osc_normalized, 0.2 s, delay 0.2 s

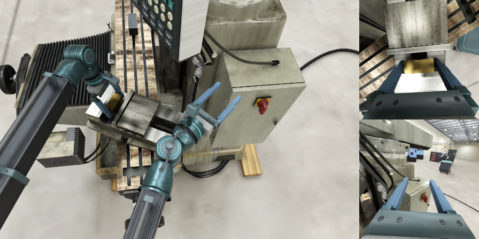R 1015 105 304, 100 -5 -2, -5 -100 1, 58. L 875 439 80, 11 -26 -96, -95 -30 -3, 80. Camera 584 -29 898, 41 27 -87, 61 -79 5

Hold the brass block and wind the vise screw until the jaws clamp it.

[-0.135, 0.334, 0.009, 0.012, 0.000, 0.088, -0.45, -0.006, 0.015, 0.111, -0.215, -0.092, 0.001, -1.00]
